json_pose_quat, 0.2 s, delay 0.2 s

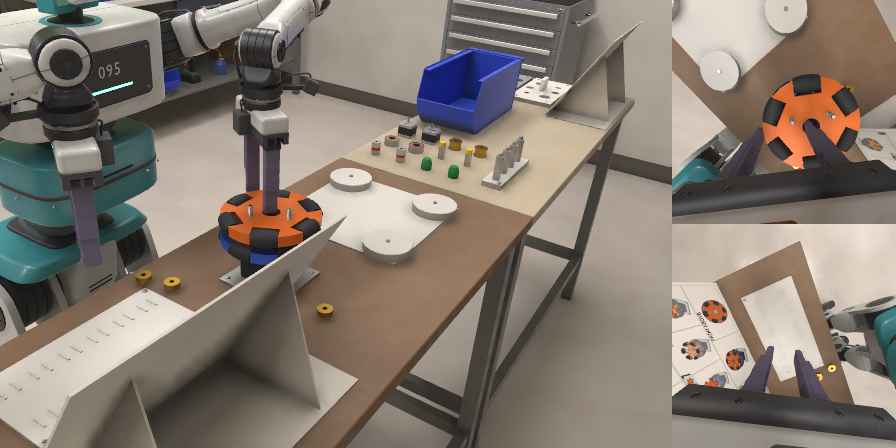R 370 -265 1053, 0 0 -100, -82 57 0, 38. L 409 78 1007, 0 0 -100, 83 -56 0, 75. Base. Camera 1008 -764 1520, -41 78 -48, 87 49 6
{"right": {"position": [0.370, -0.265, 1.053], "rotation": [0.000, -0.465, 0.885, -0.001], "gripper": 0.038}, "left": {"position": [0.409, 0.078, 1.007], "rotation": [0.001, 0.882, 0.471, -0.001], "gripper": 0.075}, "base": [0.000, 0.000, 0.000]}

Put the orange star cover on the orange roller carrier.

{"right": {"rotation": [0.001, -0.466, 0.885, 0.000]}, "left": {"position": [0.408, 0.078, 1.007], "gripper": 0.087}}
